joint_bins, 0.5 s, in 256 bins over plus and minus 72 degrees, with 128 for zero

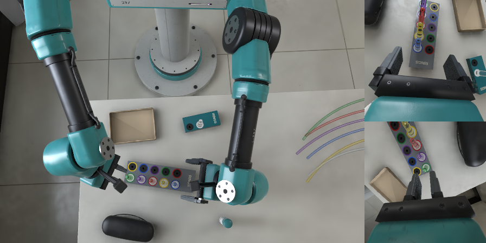R joints -9 58 61 3 52 -64, 810 -110 111, 15 40 -91, 94 -35 0, 22. L joints -2 73 35 32 79 78, 818 97 68, -9 -77 -63, -99 11 0, 94. Camera 853 83 913, -24 -2 -97, -3 100 -1

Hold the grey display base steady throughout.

128 129 128 128 128 129 60 128 130 127 131 128 126 228
